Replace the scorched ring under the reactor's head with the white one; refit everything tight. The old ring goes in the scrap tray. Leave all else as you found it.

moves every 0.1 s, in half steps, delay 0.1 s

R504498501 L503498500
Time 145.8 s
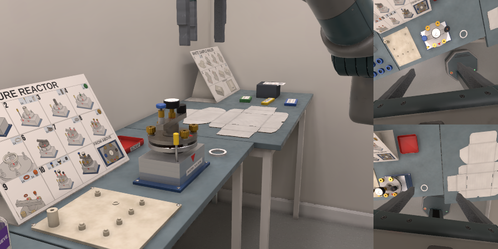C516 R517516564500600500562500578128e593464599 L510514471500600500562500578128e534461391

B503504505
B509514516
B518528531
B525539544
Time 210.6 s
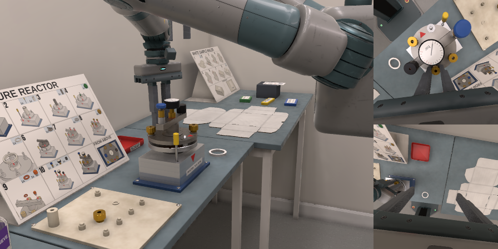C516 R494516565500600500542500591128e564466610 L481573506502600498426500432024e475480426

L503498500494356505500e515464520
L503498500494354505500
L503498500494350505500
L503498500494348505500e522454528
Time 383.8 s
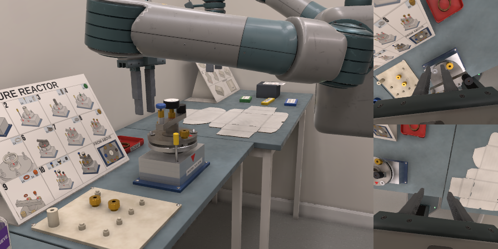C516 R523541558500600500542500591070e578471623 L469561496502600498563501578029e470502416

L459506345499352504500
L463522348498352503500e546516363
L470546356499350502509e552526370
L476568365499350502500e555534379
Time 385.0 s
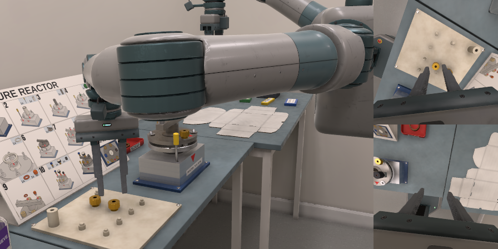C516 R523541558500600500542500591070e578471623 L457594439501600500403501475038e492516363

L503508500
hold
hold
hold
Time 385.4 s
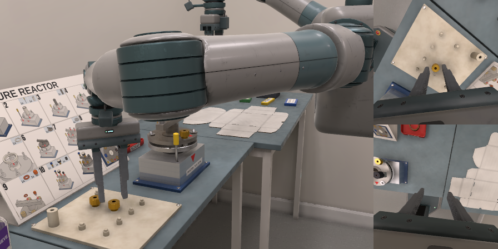C516 R523541558500600500542500591070e577471623 L457596439500600500406500467038e493517363

hold
hold
L503496502
L502496504
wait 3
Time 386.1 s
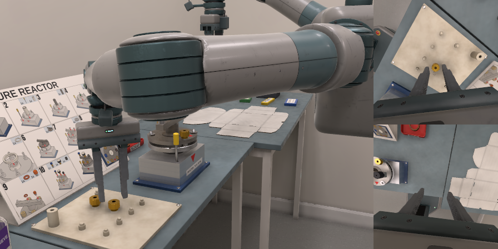C516 R523541558500600500542500591070e577471623 L457596440500600500406500467038e492517363

L504510501
L504520501
L504526501
L502524501
L502518501
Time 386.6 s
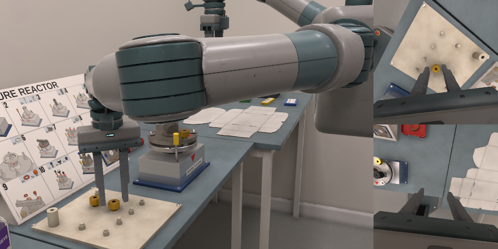C516 R523541558500600500542500591070e577471623 L457599439500600500406500467038e492518363

L502514501
hold
hold
hold
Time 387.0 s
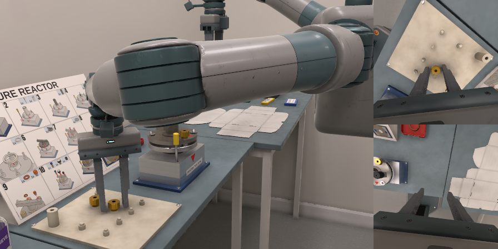C516 R523541558500600500542500591070e577471623 L457602440500600500406500467038e492519363

L502498501500500500462
hold
hold
hold
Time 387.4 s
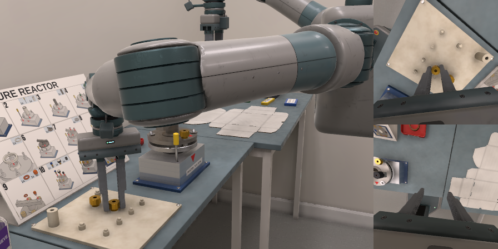C516 R523541558500600500542500591070e577471623 L457602440500600500406500467024e492519363

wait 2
L503470500500494500500
L506440502500484500500
L523404512500462500500
L547386524500440500500
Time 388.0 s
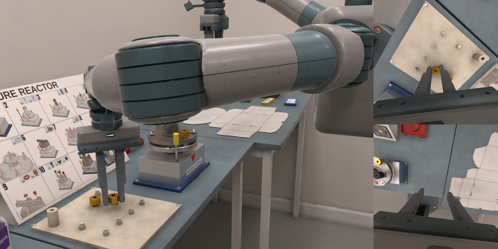C516 R523541558500600500542500591070e577471623 L457596440500600500408500462024e492518363

L574384541500424500500e493454513
L594392550500418500500e488452521
L607402557498418499500
L610406559498418499500
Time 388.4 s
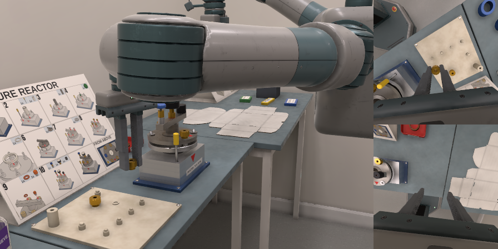C516 R523541558500600500542500591070e578471623 L469577446499600500432500426024e492511364

L612414563500416497500
L611422575501416498500
L606446593501416498500e451440600
L600470611500416497500e442436628
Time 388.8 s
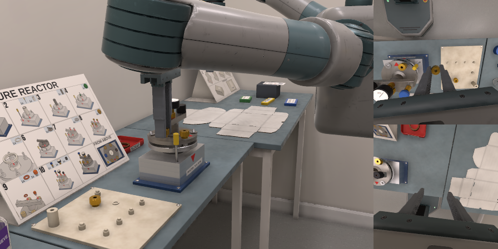C516 R523541558500600500542500591070e577471623 L485565456499600500469500405024e487503371

L596488623500416497500e442438650
L590496628501416498500e450442663
L569500631501416498500e460450663
L541504628501416498500e470462651
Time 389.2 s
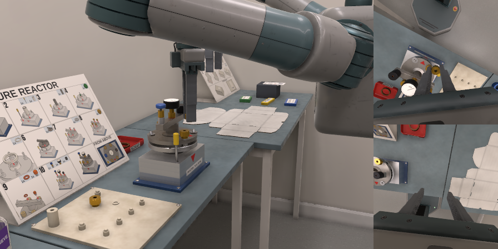C516 R523541558500600500542500591070e577471623 L503561478499600499524500403024e478491395

L511520601501416498500e481480612
L493536569503420500500e487504569
L488544533502444501500
L493538513502470501500
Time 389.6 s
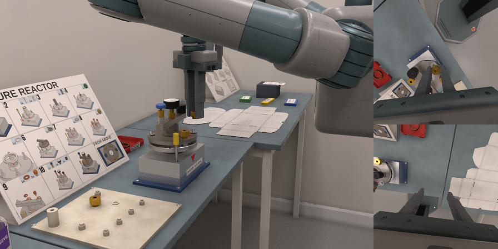C516 R523541558500600500542500591070e577471623 L505565495500600499567499425024e474486416

L498524503
L502512501
hold
hold
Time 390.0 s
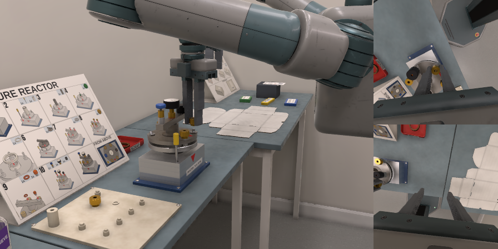C516 R523541558500600500542500591070e577471623 L504569496500600500572500431024e473489418

hold
hold
hold
L501498498
L500498497
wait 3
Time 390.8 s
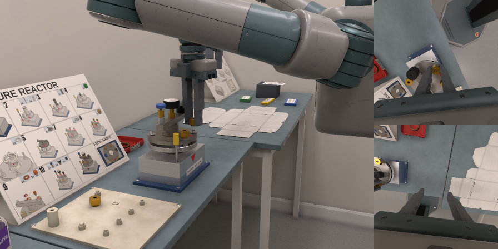C516 R523541558500600500542500591070e578471623 L504569495500600500572500431024e473489418

hold
L501504498
L502510497
L502514497
L501512498
